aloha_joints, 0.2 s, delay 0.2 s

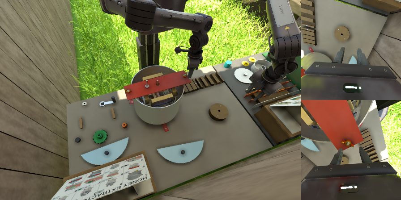R joints 105 -8 -109 98 -68 11 -51, 345 108 294, 0 0 -100, -92 39 0, 52. L joints 108 33 -129 65 -70 26 41, 603 316 324, 0 0 -100, 99 16 0, 39. Torso joints 811. Base. Camera 842 -281 945, -50 15 -85, 31 95 -1
[1.890, 0.572, -2.244, 1.132, -1.229, 0.447, 0.710, 0.36, 1.827, -0.142, -1.894, 1.704, -1.181, 0.200, -0.897, 0.47, 0.811, 0.000, 0.000, 0.000]

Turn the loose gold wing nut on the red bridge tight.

[1.890, 0.571, -2.244, 1.131, -1.229, 0.447, 0.709, 0.36, 1.910, -0.118, -1.968, 1.778, -1.080, 0.239, -1.476, 0.47, 0.811, 0.000, 0.000, 0.000]
